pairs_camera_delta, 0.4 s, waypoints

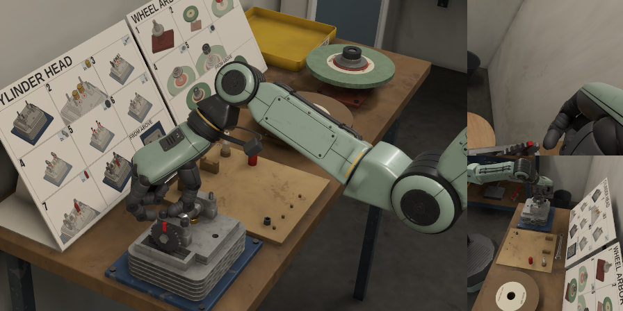R -123 104 1299, -12 85 52, -92 10 -38, 8, tips 20 35 130, 24 73 131, 8 53 89, -13 49 80. Camera 918, 5 -84 -55

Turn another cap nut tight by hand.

position x=+10 y=-5 z=+14 rotation rx=+0.0 ry=-1.0 rz=-0.6 grip=-4 thumb thumb_x=+3 thumb_y=+4 thumb_z=-1 index index_x=+0 index_y=+0 index_z=+0 middle middle_x=+0 middle_y=+0 middle_z=-1 ring ring_x=+0 ring_y=+0 ring_z=-1
